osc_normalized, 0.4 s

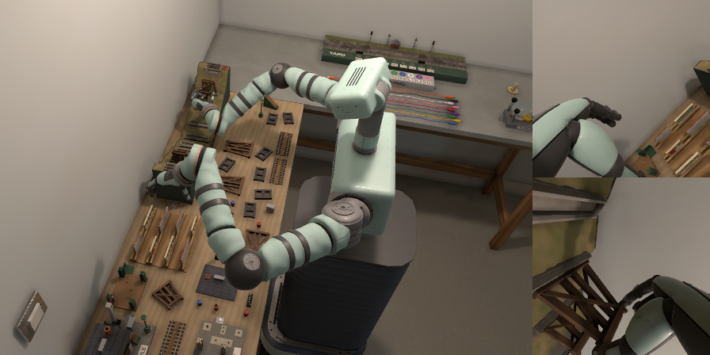R 603 -433 151, 1 -100 -1, 100 1 -2, 36, tips 13 5 105, 13 70 105, 5 38 52. L 523 203 326, 0 0 -100, -100 0 0, 81, tips 13 10 103, 18 -89 104, 3 -90 105. Base. Camera 188 978 1394, 6 -64 -76, -98 -18 7

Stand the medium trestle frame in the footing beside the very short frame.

[-0.030, 0.082, 0.151, 0.084, 0.081, 0.070, -0.23, -0.003, -0.062, 0.000, -0.003, 0.074, 0.000, 0.000, -0.013, 0.038, 0.000, 0.000, 0.000, 0.000, 0.000, 0.000, -1.00, 0.000, 0.000, 0.000, 0.000, 0.000, 0.000, 0.000, 0.000, 0.000, 0.000, 0.000, 0.000]
